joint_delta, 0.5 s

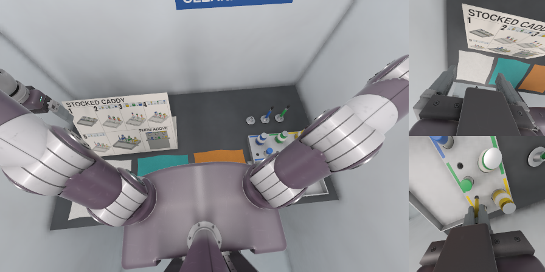R joints 59 30 37 96 1 17 -135, 240 -490 118, 0 1 -100, 96 -27 0, 11. L joints 45 26 -6 109 0 52 -45, 337 462 342, 0 0 -100, 0 -100 0, 94. Torso joints 802. Base. Head -6 66. Camera 1 -7 855, 40 -4 -91, -10 -100 0

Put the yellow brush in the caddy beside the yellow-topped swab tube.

R500504502498500493500489 B500500500
